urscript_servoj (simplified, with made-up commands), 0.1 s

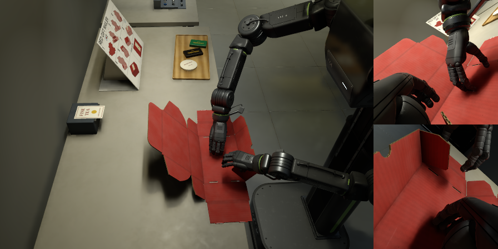R joints 62 29 -106 82 82 -29 -26, 452 -46 18, -2 -9 -100, 20 97 -9, 60, tips 13 3 105, 17 74 105, 3 76 105, -10 76 102, -23 77 91. L joints -12 17 -16 112 34 -41 -20, 423 90 72, 24 -25 -94, -79 51 -34, 48, tips 13 -10 104, 18 -70 105, 3 -71 105, -10 -71 102, -24 -73 92. Torso joints 821. Base. Camera 643 766 991, -5 -69 -72, -100 6 1
right: servoj([1.0885, 0.4990, -1.8573, 1.4324, 1.4356, -0.5084, -0.4584])
right: rq_move(66)
right: set_thumb([0.013, 0.003, 0.105])
right: set_index([0.017, 0.074, 0.105])
right: set_middle([0.003, 0.076, 0.105])
right: set_ring([-0.010, 0.076, 0.102])
right: set_little([-0.023, 0.077, 0.091])
left: servoj([-0.2078, 0.3043, -0.2828, 1.9471, 0.5983, -0.7080, -0.3531])
left: rq_move(104)
left: set_thumb([0.013, -0.010, 0.104])
left: set_index([0.018, -0.070, 0.105])
left: set_middle([0.003, -0.071, 0.105])
left: set_ring([-0.010, -0.071, 0.102])
left: set_little([-0.024, -0.073, 0.092])
set_torso([0.821])
set_base([0.000, 0.000, 0.0000])

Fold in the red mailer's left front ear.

right: servoj([1.0823, 0.4744, -1.8676, 1.3984, 1.4330, -0.5247, -0.4528])
right: rq_move(36)
right: set_index([0.017, 0.079, 0.105])
right: set_middle([0.002, 0.090, 0.106])
right: set_little([-0.023, 0.078, 0.091])
left: servoj([-0.1549, 0.4293, -0.2102, 1.8777, 0.8690, -0.7499, -0.3285])
left: rq_move(97)
left: set_thumb([0.014, -0.009, 0.104])
left: set_index([0.018, -0.071, 0.105])
left: set_ring([-0.010, -0.072, 0.102])
left: set_little([-0.023, -0.073, 0.092])
set_torso([0.820])
set_base([0.000, 0.000, 0.0002])
